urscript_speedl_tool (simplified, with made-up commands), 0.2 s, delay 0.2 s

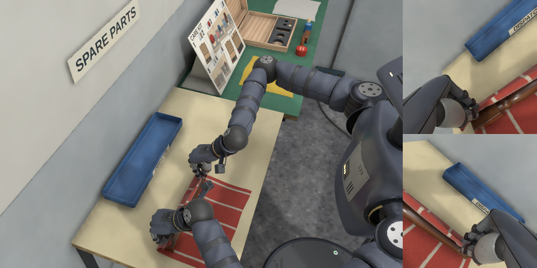R 0 950 708, 1 100 0, -95 1 30, 0, tips 15 39 125, 23 49 125, 4 48 126, -13 47 122, -28 48 110. L -92 949 499, 1 100 -1, 92 -1 -40, 0, tips 16 -40 126, 24 -51 126, 4 -49 126, -12 -47 122, -28 -48 109. Base. Camera 1015, 0 73 69, 100 0 0

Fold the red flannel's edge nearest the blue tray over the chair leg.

right: speedl(in_tool([0.004, -0.062, 0.033, 0.00, 0.00, 0.00]), a=5)
right: rq_move(254)
right: set_thumb([0.000, 0.000, 0.000])
right: set_index([0.000, 0.000, 0.000])
right: set_middle([0.000, 0.000, 0.000])
right: set_ring([0.000, 0.000, 0.000])
right: set_little([0.000, 0.000, 0.000])
left: speedl(in_tool([0.007, 0.057, 0.026, 0.00, 0.00, 0.00]), a=5)
left: rq_move(255)
left: set_thumb([0.000, 0.000, 0.000])
left: set_index([0.000, 0.000, 0.000])
left: set_middle([0.000, 0.000, 0.000])
left: set_ring([0.000, 0.000, 0.000])
left: set_little([0.000, 0.000, 0.000])
set_base([0.000, 0.000, 0.00])
